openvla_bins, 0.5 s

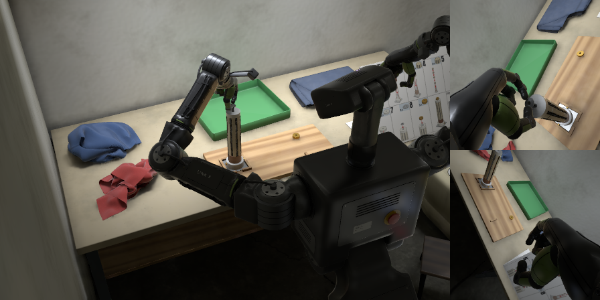R 509 -195 1596, 5 79 62, -83 -32 47, 18, tips 17 23 107, 17 70 108, 7 43 74, -10 40 66, -22 39 59. L 17 -140 1678, 4 79 62, -18 61 -77, 6, tips 19 -30 108, 22 -58 110, 7 -45 63, -10 -43 56, -22 -42 51. Base. Camera 1180, -4 -79 -62

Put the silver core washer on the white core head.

128 128 128 128 128 128 49 128 128 128 128 128 128 128 128 128 128 128 128 128 128 128 129 134 132 128 128 128 0 128 128 128 128 128 128 128 128 128 128 128 128 128 128 128 128 128 128
